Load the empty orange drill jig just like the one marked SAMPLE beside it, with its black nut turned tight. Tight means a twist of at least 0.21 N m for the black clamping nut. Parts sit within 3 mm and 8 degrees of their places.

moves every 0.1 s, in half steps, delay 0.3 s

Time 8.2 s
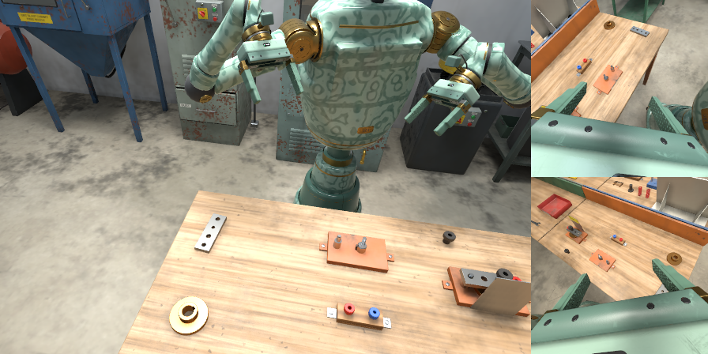C541 R511587422536568436417491445110e454607479 L604609431436568464479529593110e696606479

hold
B501498497
B503491488
R497500499 B506483476
L493500498 B509474464
B511466454
B513459445
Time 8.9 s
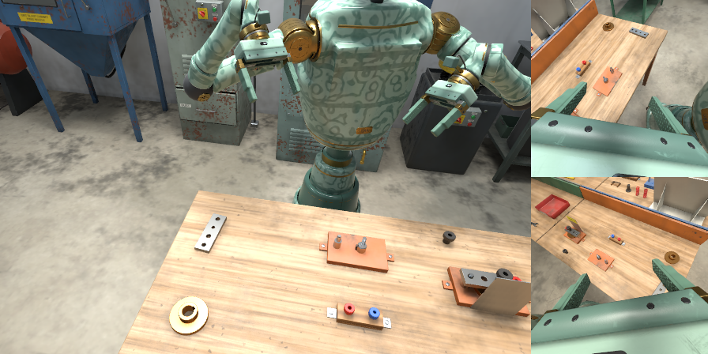C541 R505587423533568435415491448110e449607482 L598609429434568467482529594110e691607472

B514454436
B515450431
R499500503 B516446427
B516444424
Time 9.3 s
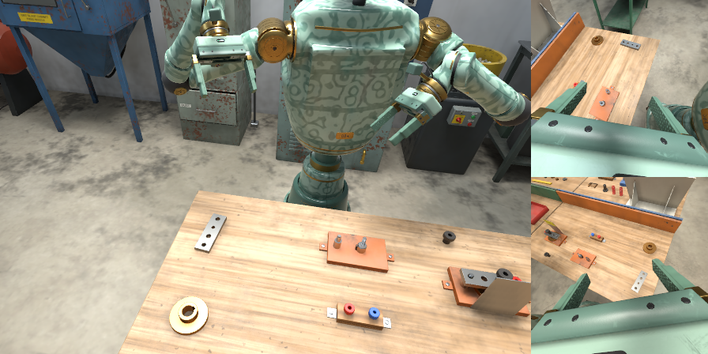C541 R472587427522568430408491462110e428607495 L565609418430568478498529596110e665606446

B516444424
B516446426
B515448429
B514452434
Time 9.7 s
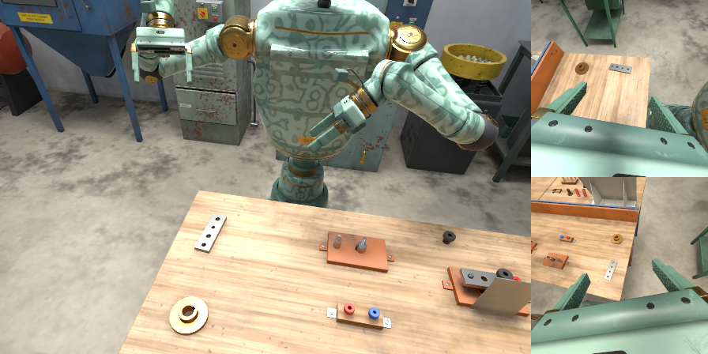C541 R430587442506568427402491484110e403607519 L518610412427568495520529594110e622606417

B513458442
B511466452
B509473462
L508498499 B507480472
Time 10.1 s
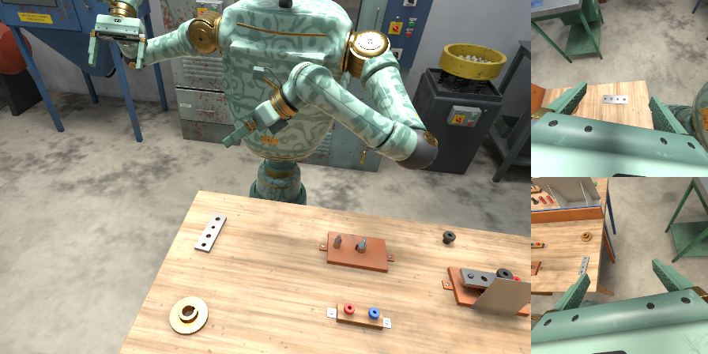C541 R396587464491568427400492505110e386607544 L477609417428568510539529588110e580606400

B504489485
hold
hold
hold
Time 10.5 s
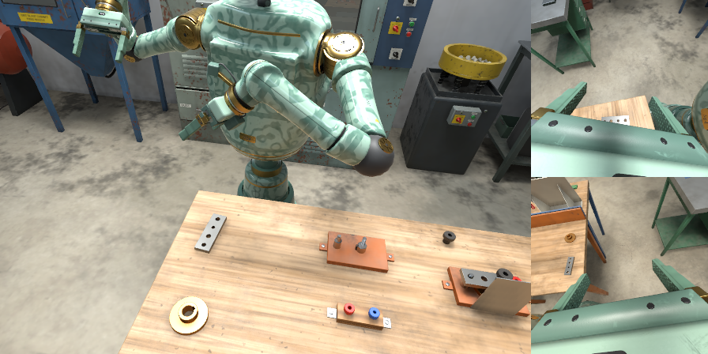C541 R384587476484568428401492513110e381607556 L460609421429568516546529584110e561606395

hold
hold
hold
hold
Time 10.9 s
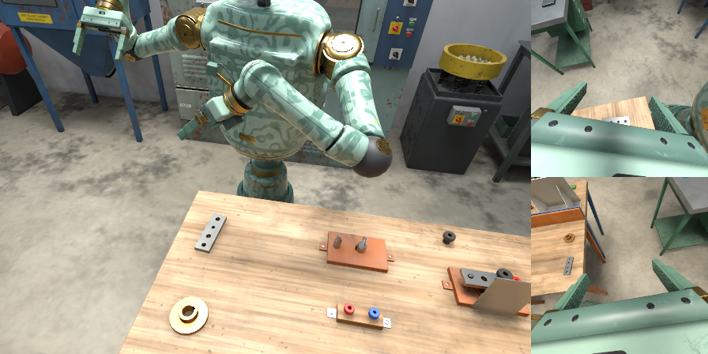C541 R385587475484568428401491513110e381607556 L461609421428568516546529584110e561606395

L501512472501490497497
L498524441504480492485
L498536418505472490500
L500544404504468488490
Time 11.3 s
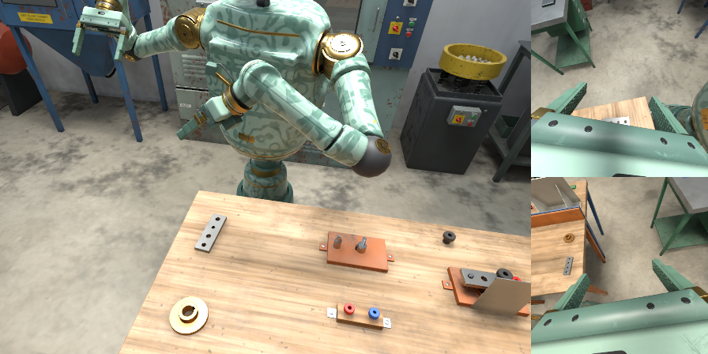C541 R385587476484568428401491513110e380607556 L460610418429569514544528585109e561607396

L501548402506466487500
L500550400507464489491
L501552402507464491500
L501554402509464490492
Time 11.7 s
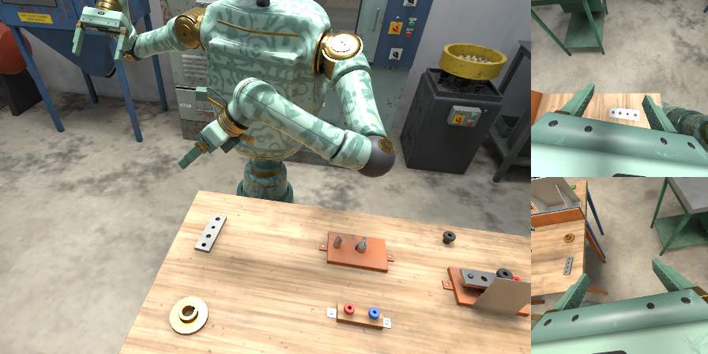C541 R385587475484568428401491513110e380607556 L460620398433575501525521595085e563607396

L499556403509466490500
L498558405509466490500
L499560409507466491500
L501562413508468493500
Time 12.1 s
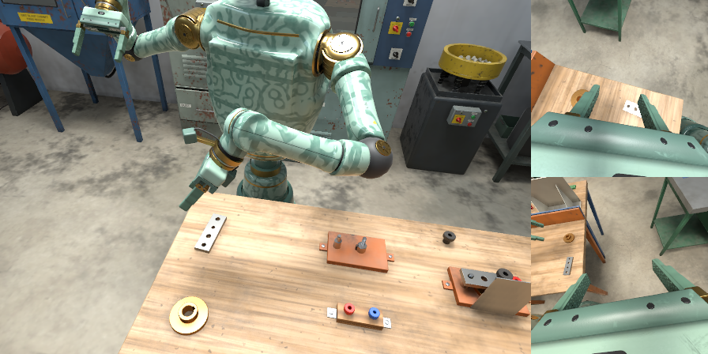C541 R385587475484568428401491513110e380607556 L460632377440580490501513599068e561608396

L499568415509470495500e458520508
L500572417509470495497
L498578424509472495497
L497580433508474497500
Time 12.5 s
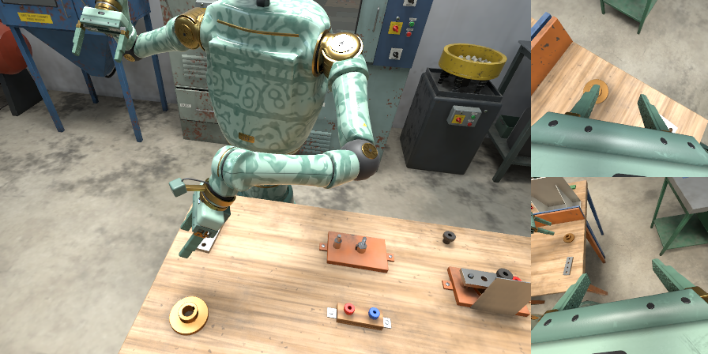C541 R384587475484568428401491514110e380607556 L460646357448584483478506597068e553611397

L498582448504480499500
L499580462502486499500
L499562479502492499500
L499540492500496500500
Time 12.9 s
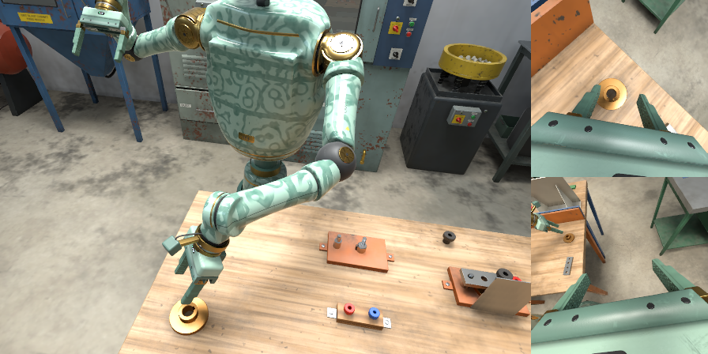C541 R384587475484568429401491514110e381607556 L460664342454587480460500592065e541614400

L500518500
hold
hold
hold
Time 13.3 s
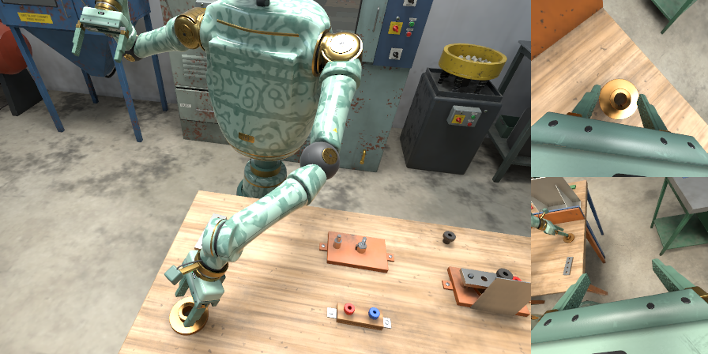C541 R384587475484568428401491513110e381607556 L460674339456587479456500590065e535616402

L498508507
L498518511499500498500
L499524509
L499528504
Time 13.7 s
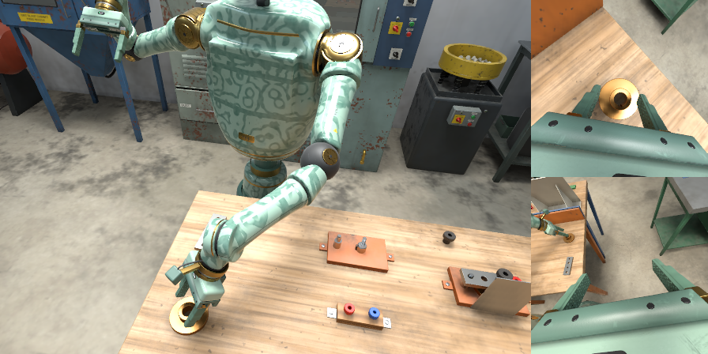C541 R384587475484568428401491513110e381607556 L460675340455587479456500590065e536616402

L501526502
L501522502
L501512502
hold
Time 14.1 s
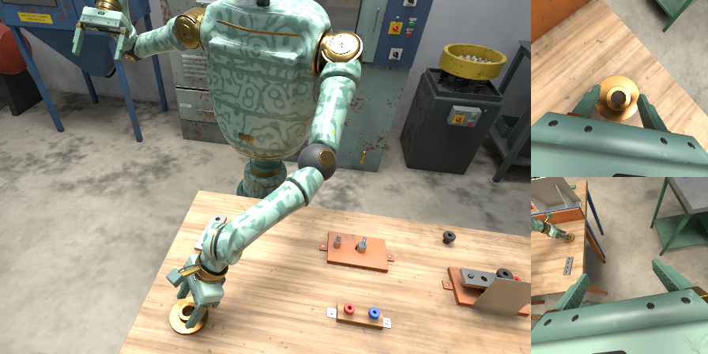C541 R384587475484568428401491513110e381607556 L460681341456587478456500590065e534618404

hold
L500498500500500500460
L500498500500500500460
L500498500500500500460
L500498500500500500490
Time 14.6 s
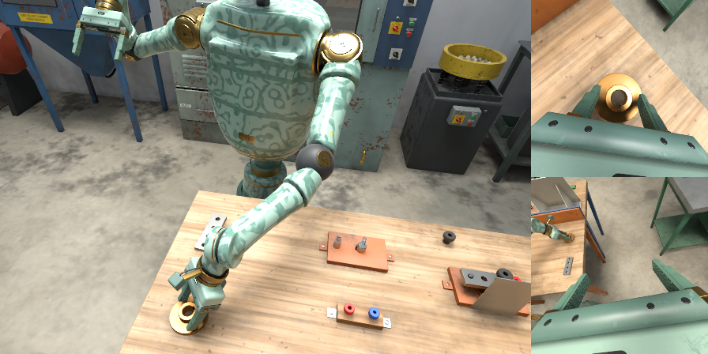C541 R384587475484568428401491513110e381607556 L460683341456587478456500590065e533619404

L500498500500500500490
L500498500500500500490
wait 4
L505476502500496500500
L515454505500490500500
L543440512498474501500
L573436525498458501500e615496482
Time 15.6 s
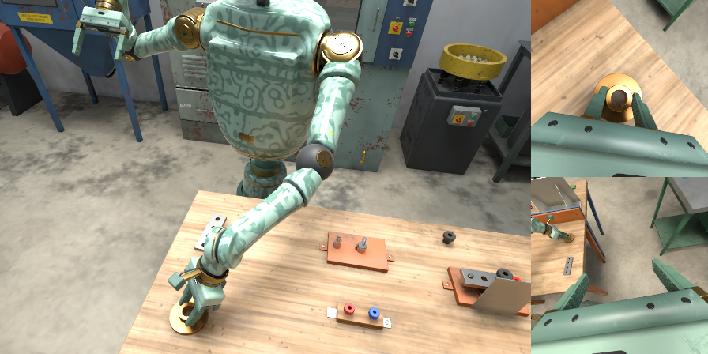C541 R384587475484568428401491513110e381607556 L460682341457587478456500590043e535619404

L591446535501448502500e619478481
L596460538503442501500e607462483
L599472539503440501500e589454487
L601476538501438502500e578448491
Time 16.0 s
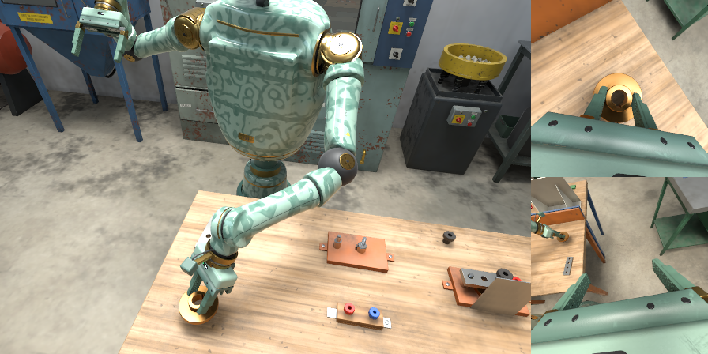C541 R384587475484568428401491513110e381607556 L471670345463587467436502577043e556617400

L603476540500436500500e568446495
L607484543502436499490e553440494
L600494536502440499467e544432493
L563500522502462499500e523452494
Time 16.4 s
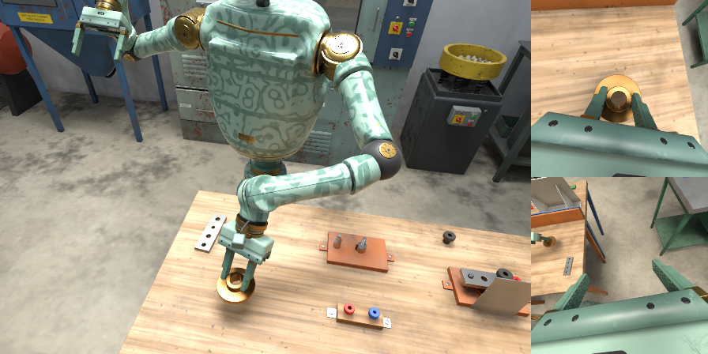C541 R384587475484568428401491513110e380607556 L493664353480587454408500539033e574606398

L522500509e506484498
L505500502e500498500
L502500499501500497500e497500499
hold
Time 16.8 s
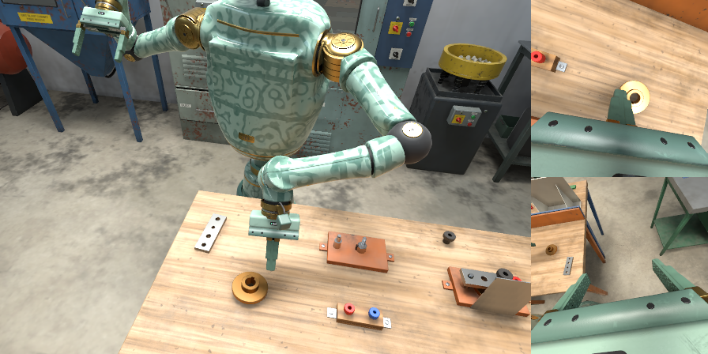C541 R385587476484568428401491513110e380607556 L509662360496587451400499507000e580597397

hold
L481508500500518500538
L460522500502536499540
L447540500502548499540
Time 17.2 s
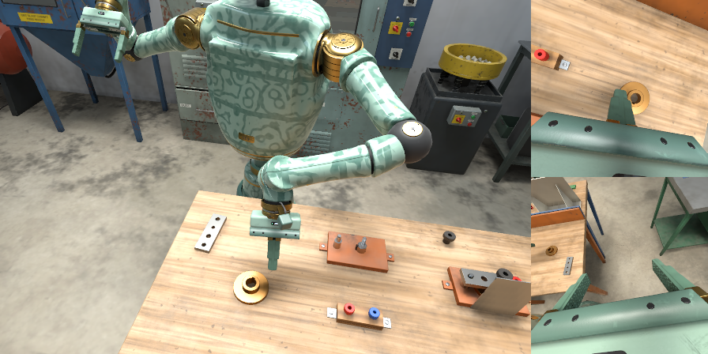C541 R384587475484568428401491513110e380607556 L509663359497587451400500507000e580597397

L442554499503550501526
L460554500503536501500
L482542502500518500500
L492522503500508500500
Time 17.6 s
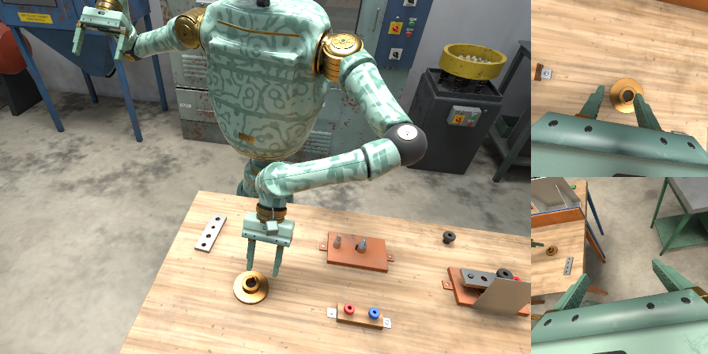C541 R384587475484568428401491513110e380607556 L500669359484588455406501534065e576602397

L499506503
hold
hold
L500490500500516500500
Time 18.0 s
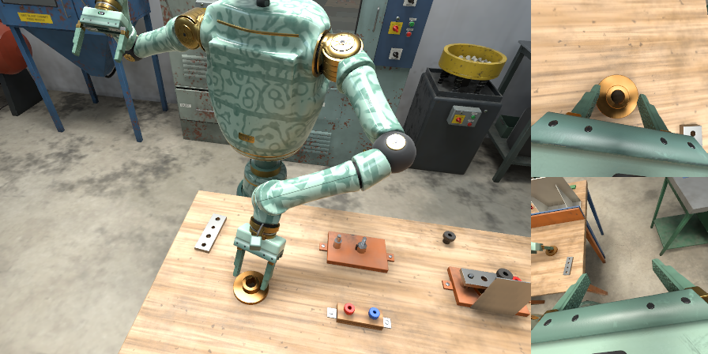C541 R384587475484568428401491513110e380607556 L496677359479588458411501546066e574605397

L500484500500534500500
L500490500501548502500
L498498501501556502500
L498508501498548501500
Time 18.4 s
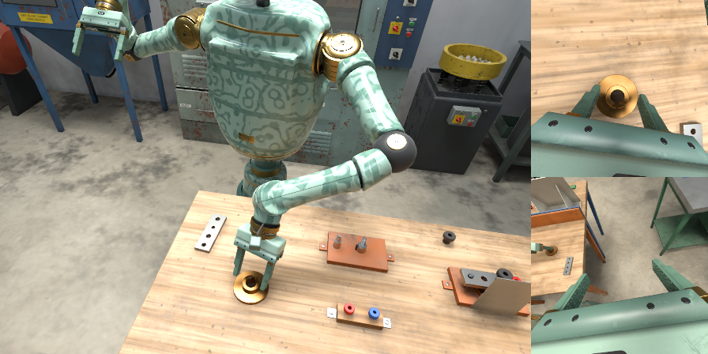C541 R384587475484568428401491513110e380607556 L496676359475588460416501554066e576603397

R500500500 L498514501498534501500e504492499
L501510502501518502500
hold
L503500501500500500500
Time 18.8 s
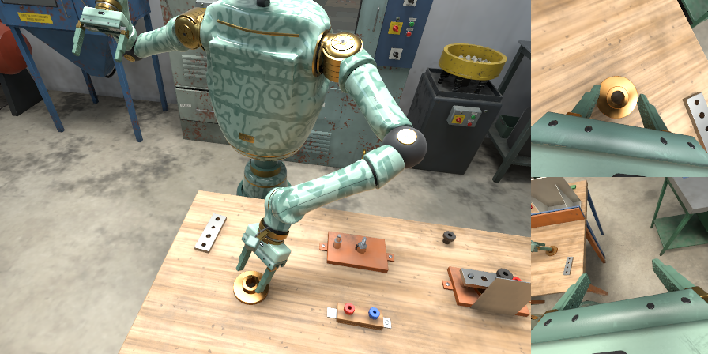C541 R385587475484568428401491513110e380607556 L495676359462588471440501580066e579601398

hold
L500496500
L500476500500496500500
L501452497502490499500
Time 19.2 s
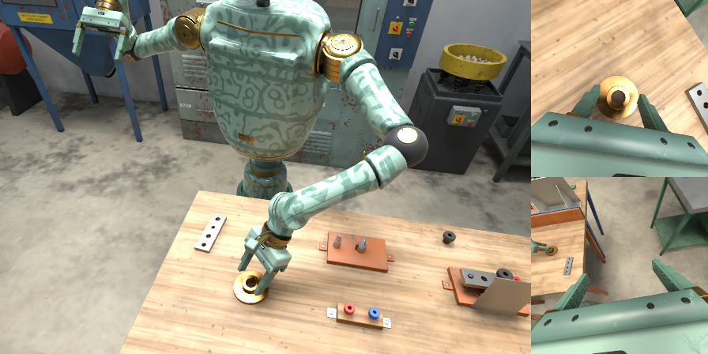C541 R385587475484568428401491513110e380607556 L496677360460588473444500583066e580601398

L502434493502472499500
L500426489503458501500
L501446491503460501500
L502474493500470500500
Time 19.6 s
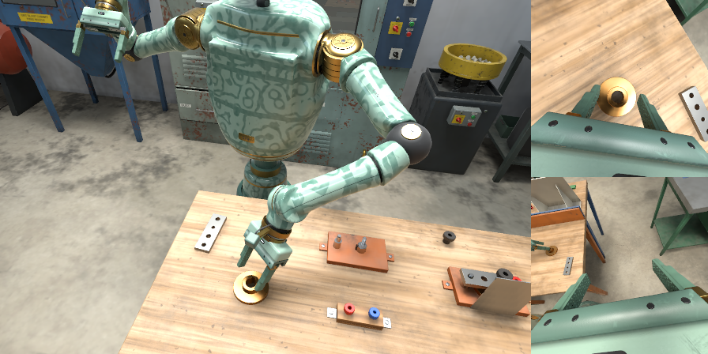C541 R385587475484568428401491513110e380607556 L496668359464588470436499577066e581597397

L501492496500484500500
hold
hold
hold
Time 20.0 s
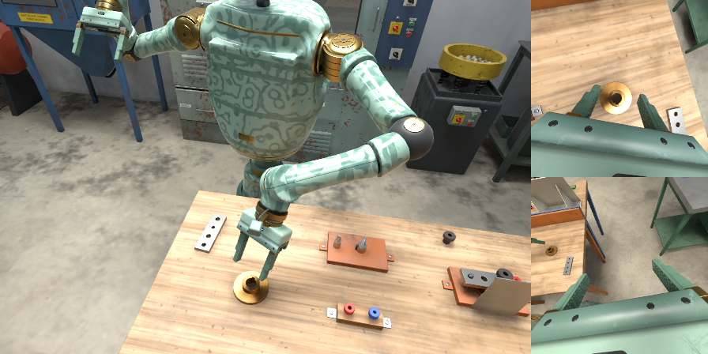C541 R384587475484568428401491513110e380607556 L496660357471588463420498560066e580595396

L505478507
L511456513
L515438518
L516434520
L512444517
